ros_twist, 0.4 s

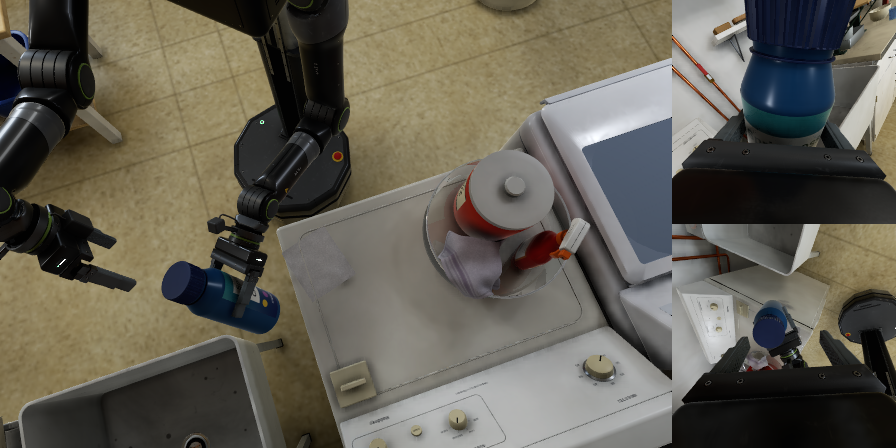R 633 141 361, -2 45 -89, -36 -84 -41, 102. L 624 284 191, 98 10 -18, 0 -86 -51, 93. Camera 565 524 1049, -21 -12 -97, -44 90 -2

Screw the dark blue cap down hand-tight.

right_twist: {linear: {x: -0.021, y: 0.007, z: -0.071}, angular: {x: 0.27, y: 0.00, z: -0.02}}
right_gripper: {position: 0.094}
left_twist: {linear: {x: 0.018, y: -0.094, z: -0.009}, angular: {x: 0.15, y: 0.08, z: -0.24}}
left_gripper: {position: 0.083}
